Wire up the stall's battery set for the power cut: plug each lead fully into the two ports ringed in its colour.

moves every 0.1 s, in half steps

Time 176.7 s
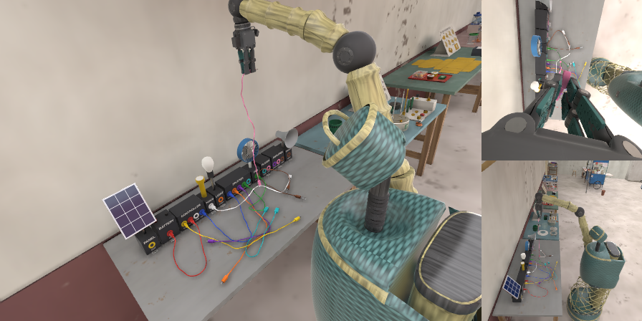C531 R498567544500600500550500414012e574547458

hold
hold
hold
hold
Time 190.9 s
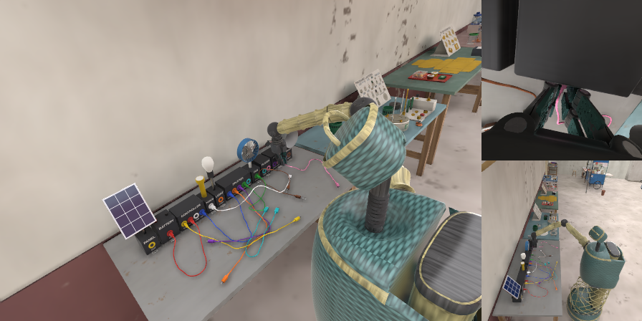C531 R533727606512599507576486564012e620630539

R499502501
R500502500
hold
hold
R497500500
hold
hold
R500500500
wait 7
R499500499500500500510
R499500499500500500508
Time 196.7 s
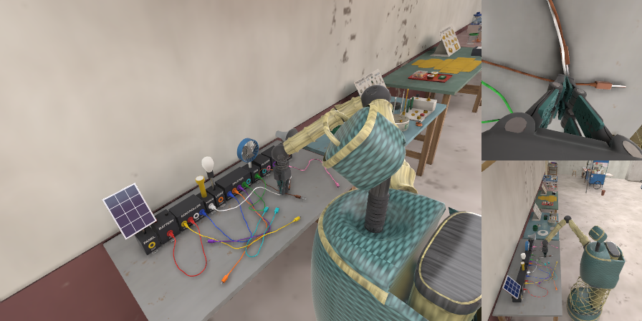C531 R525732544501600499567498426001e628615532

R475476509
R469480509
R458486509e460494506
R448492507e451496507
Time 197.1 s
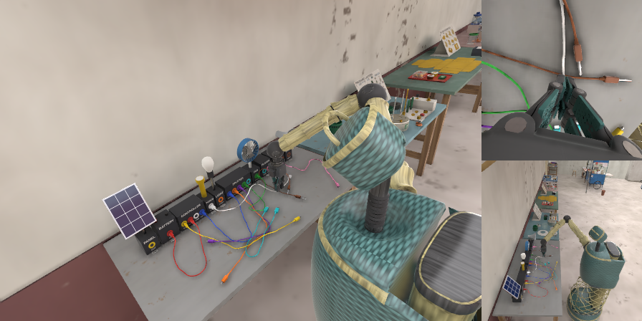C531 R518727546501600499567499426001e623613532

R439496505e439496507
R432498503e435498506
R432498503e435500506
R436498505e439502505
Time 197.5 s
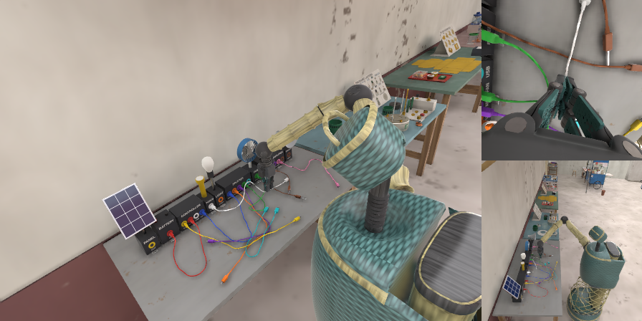C531 R504727547501600499567499426001e608612534

R451498505e455502503
R466500503e467502502
R483498500e486500500
hold
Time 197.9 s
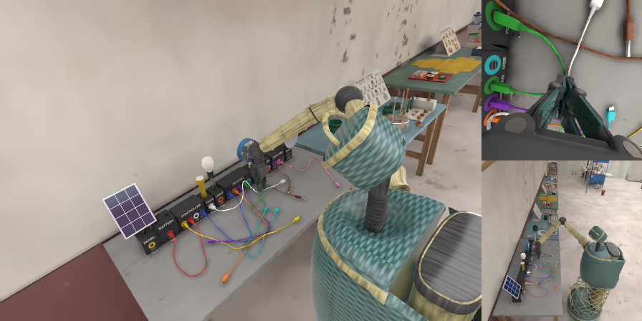C531 R496727548501600499567499426001e601612534

hold
hold
R499500499500500500519
R500498497
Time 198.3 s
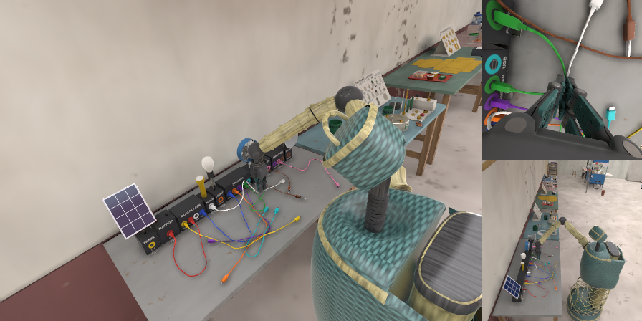C531 R496727548500600499567499426007e601612534

R501492499
R501482501501500501509
R506470506
R513464510500498500500
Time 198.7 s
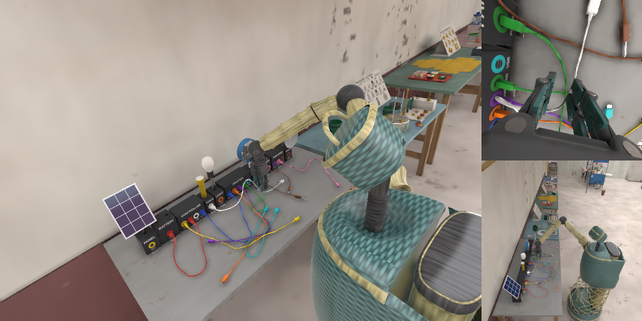C531 R496723548500600500567500426030e603611533

R526468517500496500500e534496497
R540476525501496499500e545504500
R555490532501494499500e555510501
R568504536499492499500e564516501
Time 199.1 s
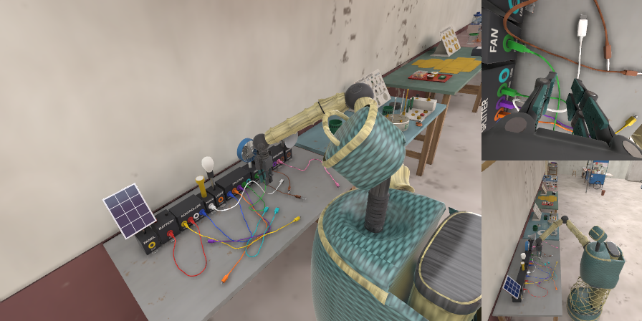C531 R505718554500600500570500428030e613611533

R577514539499492499500e569522501
R575514541500492500500e569522498
R562512534500494500500e557518497
R545508522500496500500e540514497
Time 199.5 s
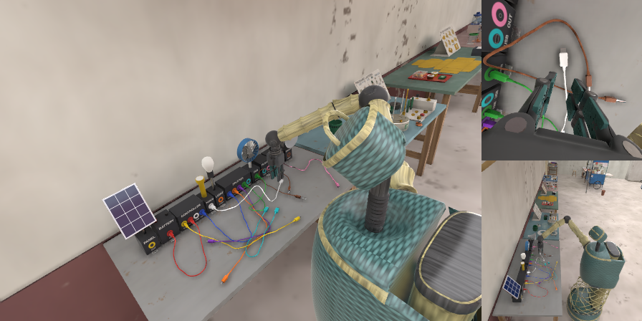C531 R520721562500600500574500432030e627616533

R523504511e521508498
hold
hold
hold
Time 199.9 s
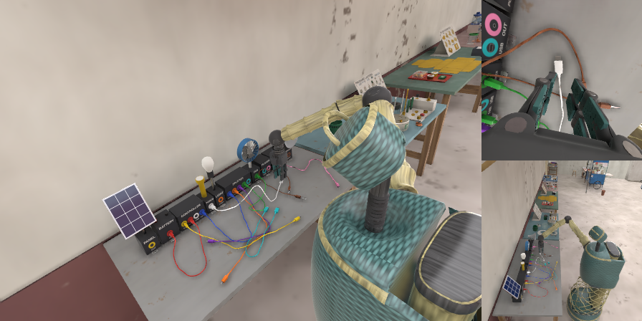C531 R524722564500600500574500433030e630617533

hold
R501502501501478499500
R503508503501458499500
R503510503500462500500e506518506
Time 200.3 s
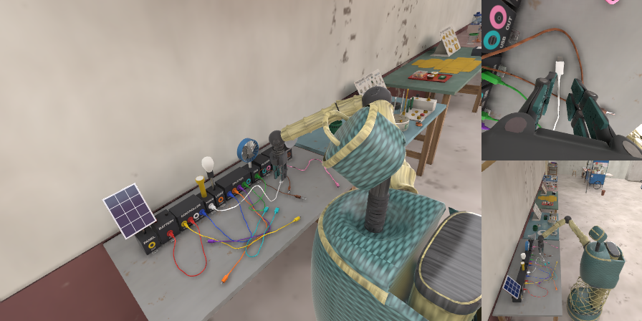C531 R524723564501600500584500446030e630617533

R503510506500474500500
R501506504500486500500
R500502500
hold
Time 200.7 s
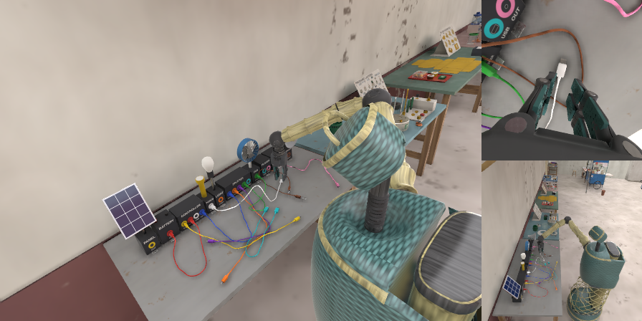C531 R525724565500600500590500457030e631619534

hold
R504498516500494500500
R509498528500488500500
R507498521
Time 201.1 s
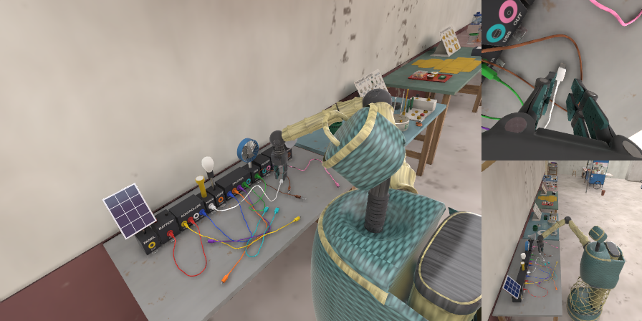C531 R526724568500600500592500461030e631620534

R503500506500496500500
hold
R497498497500500500500
R499500499500500500497
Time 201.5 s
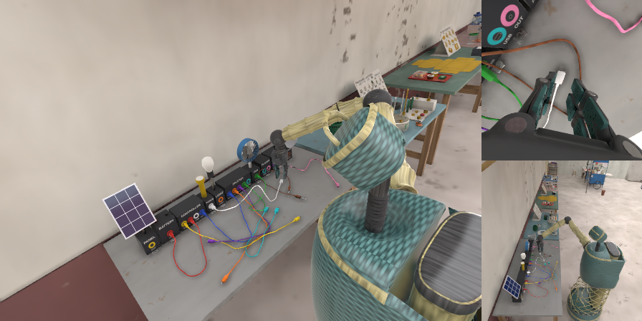C531 R526724569500600500593500462030e632620534

R500504506
R503506511
R503508517
R506512520
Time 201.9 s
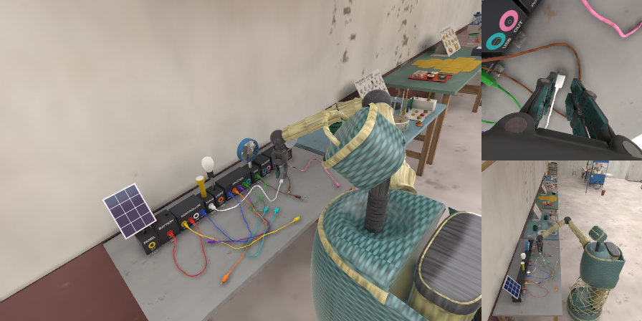C531 R527725572500600500593500463027e631621534

R506514520e500514506
R504514518e500516506
R504514518
R504516516
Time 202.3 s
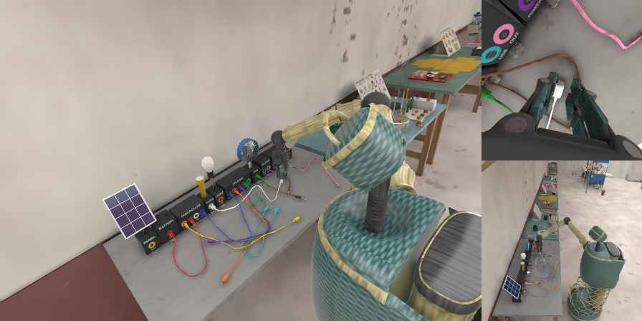C531 R528729576500600500593500463027e631624535

R501520510
R500522503
R499520501
R499516499
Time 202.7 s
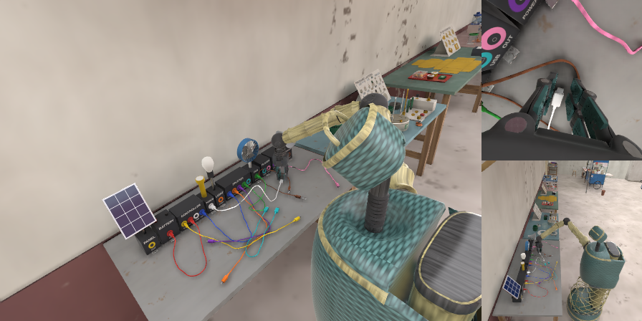C531 R528734578500600500593500463027e629625536

R499512499
R500508497
hold
hold
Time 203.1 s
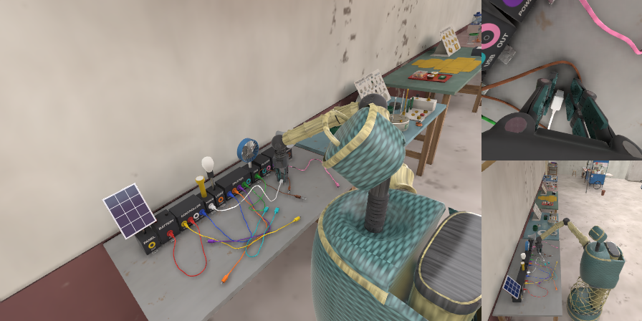C531 R528736577500600500593500463027e629626536

R500498500
hold
R500498500500500500473
hold
R499498501
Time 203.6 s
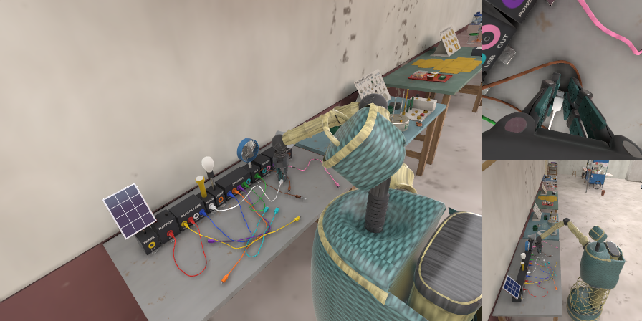C531 R528736578500600500593500463017e629626536

R501496510
R509492520e507508501
R514492531e510510501
R517496540e506510503
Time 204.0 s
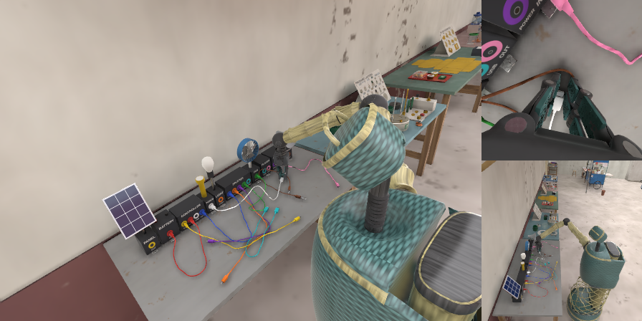C531 R530734582500600500593500463017e630627537

R513502535
R510506527
R507506513
hold
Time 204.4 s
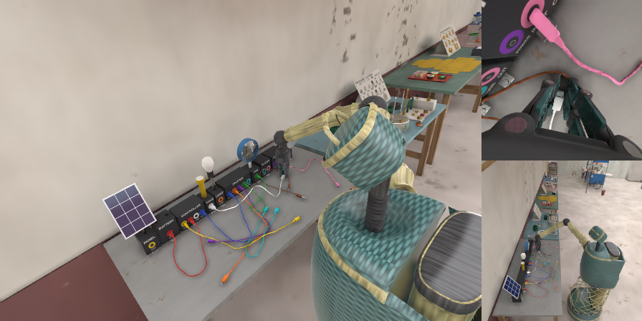C531 R533735588500600500593500463017e630629537

hold
hold
hold
R499498499500500500511
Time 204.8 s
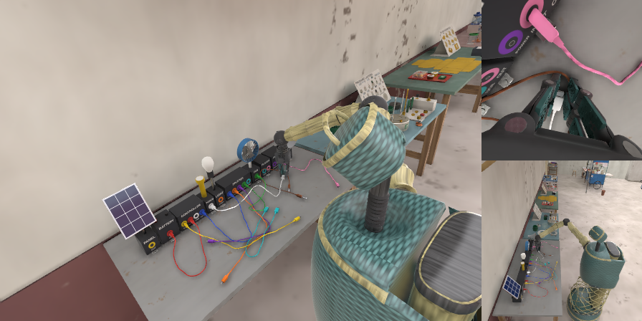C531 R533735588500600500593500463017e630629537

hold
R499492499
R499482499
R499472496
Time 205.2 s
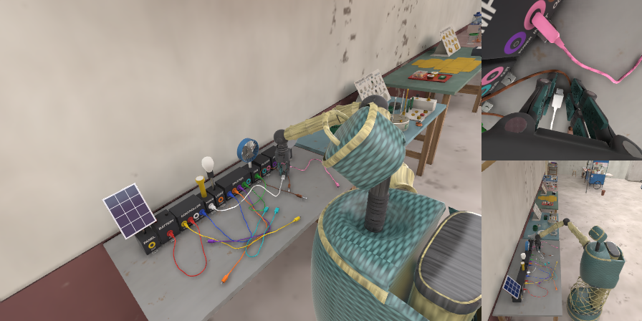C531 R532734588500600500593500463028e630628537

R497466492
R496466487
R494470480500500500503e511492494
R491478469
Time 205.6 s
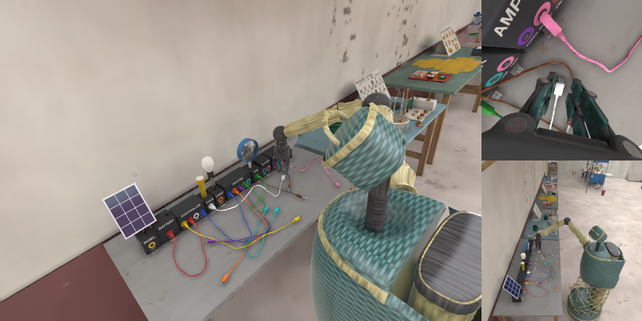C531 R531726585500600500593500463031e632625535

R490484462
R487488459
R487492462
R493496476
